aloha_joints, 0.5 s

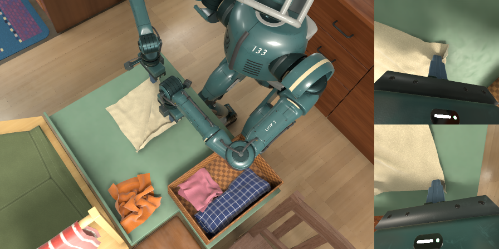R joints 106 57 -117 129 -91 71 70, 348 -202 14, 0 5 -100, 0 -100 -5, 0. L joints 76 10 -82 98 77 -100 -93, 386 -25 13, -1 4 -100, -1 100 4, 0. Torso joints 247. Base. Camera 734 437 1212, -28 -31 -91, -79 61 4
[1.319, 0.173, -1.432, 1.713, 1.345, -1.739, -1.625, 0.00, 1.843, 0.987, -2.034, 2.245, -1.584, 1.245, 1.221, 0.00, 0.247, 0.000, 0.000, 0.000]

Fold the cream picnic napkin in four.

[1.315, 0.238, -1.427, 1.760, 1.348, -1.743, -1.643, 0.00, 1.839, 0.988, -2.037, 2.243, -1.584, 1.243, 1.219, 0.00, 0.247, 0.000, 0.000, 0.000]
